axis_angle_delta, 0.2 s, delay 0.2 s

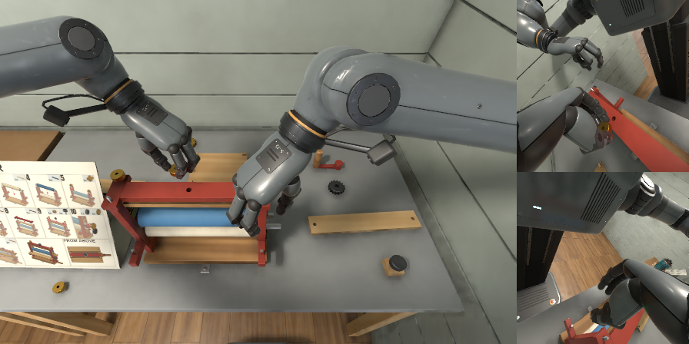R 323 -14 332, 0 0 -100, -52 85 0, 37, tips 17 20 124, 26 74 125, 6 74 124, -13 40 67. L 441 164 311, 1 0 -100, 34 94 1, 16, tips 16 -30 123, 25 -61 124, 6 -63 125, -14 -43 57. Base. Head 0 50. Camera 126 0 680, 64 0 -77, 0 -100 0

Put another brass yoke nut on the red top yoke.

right position: 0.0 0.0 0.0; thumb: 0.0 0.0 0.0; index: 0.0 0.0 0.0; middle: 0.0 0.0 0.0; ring: 0.0 0.0 0.0
left position: -2.2 -7.6 0.1; rotation: -0.99 0.12 -0.11 0.5; gripper: 0.1; thumb: 0.2 -2.0 -0.6; index: -0.1 0.9 -0.3; middle: 0.0 1.2 -0.5; ring: 0.0 0.0 0.0
base: 0.0 0.0 0.0
